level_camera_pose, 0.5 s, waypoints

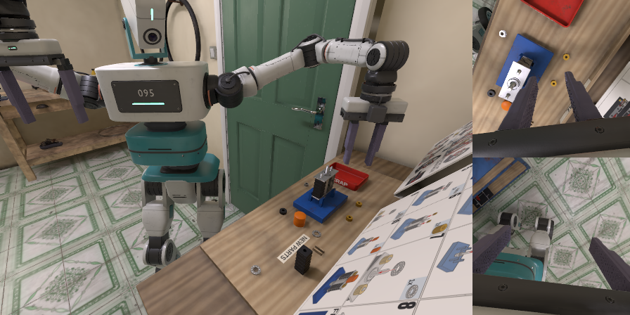R -446 151 504, 0 100 0, -100 0 6, 128. L 329 294 518, 0 100 0, 98 0 -21, 45. Camera 1309, -1 48 88, 100 2 0
R389538376500600500400500506128 L582573379500600500598500479045

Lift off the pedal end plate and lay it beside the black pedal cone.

L564574381500600500567500426045
